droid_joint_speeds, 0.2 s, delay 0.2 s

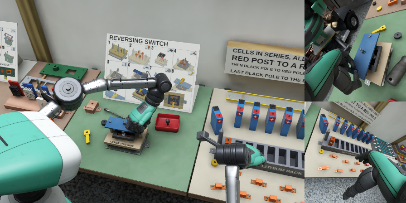R joints 73 65 -39 109 -113 89 -147, 535 -309 1069, 0 0 -100, 100 0 0, 96, tips 15 -12 123, 21 106 124, 4 106 125, -13 107 122, -28 104 102. L joints 111 9 -117 49 129 -114 -159, 527 119 947, 0 0 -100, 96 -26 0, 8, tips 18 -31 106, 18 -63 108, 7 -44 73, -10 -40 65, -22 -40 58. Torso joints 223. Base. Camera -41 -550 1926, 50 52 -69, 68 -73 -5

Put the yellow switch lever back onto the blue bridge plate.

[0.00, 0.00, 0.00, 0.00, -0.01, 0.00, 0.00, 0.00, 0.000, 0.000, 0.000, 0.000, 0.000, 0.000, 0.000, 0.000, 0.000, 0.000, 0.000, 0.000, 0.000, 0.000, 0.000, 0.25, -0.08, -0.41, 0.02, 0.39, 0.06, -0.11, 0.91, 0.000, 0.000, 0.000, 0.000, 0.000, 0.000, 0.000, 0.000, 0.000, 0.000, 0.000, 0.000, 0.000, 0.000, 0.000, 0.002, 0.000, 0.000, 0.00]
